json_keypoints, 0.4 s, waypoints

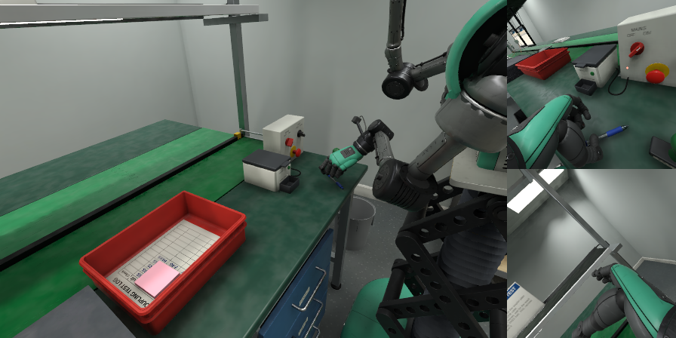R 506 -112 1401, 68 73 -6, 73 -68 8, 96, tips 15 -12 123, 21 106 124, 4 106 125, -13 107 122, -28 104 102. L 397 -103 794, 30 -17 -94, -60 -80 -5, 17, tips 17 -25 107, 17 -69 108, 6 -44 74, -10 -40 66, -21 -39 60. Camera 102 727 1300, 54 -68 -48, -80 -59 -7
{"right": {"points": [424.0, -198.8, 1407.3, 463.9, -72.1, 1396.3, 548.4, -151.1, 1405.0], "thumb": [15.0, -12.0, 123.1], "index": [21.1, 105.6, 124.2], "middle": [4.0, 106.3, 125.3], "ring": [-12.5, 106.7, 121.6], "little": [-28.1, 104.4, 102.2]}, "left": {"points": [360.6, -82.9, 906.9, 385.4, -118.2, 793.4, 407.6, -88.8, 795.1], "thumb": [16.9, -24.6, 106.7], "index": [17.4, -69.2, 107.6], "middle": [6.2, -43.7, 74.0], "ring": [-10.0, -40.1, 66.0], "little": [-21.4, -39.1, 59.7]}}

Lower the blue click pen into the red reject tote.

{"right": {"points": [424.0, -198.4, 1407.4, 463.8, -71.7, 1396.3, 548.4, -150.6, 1405.0]}, "left": {"points": [362.9, -94.0, 868.3, 386.2, -131.1, 755.0, 409.4, -102.2, 756.4], "thumb": [17.0, -24.9, 107.0], "index": [17.4, -69.3, 107.7], "middle": [6.1, -43.5, 73.3], "little": [-21.1, -39.1, 59.0]}}
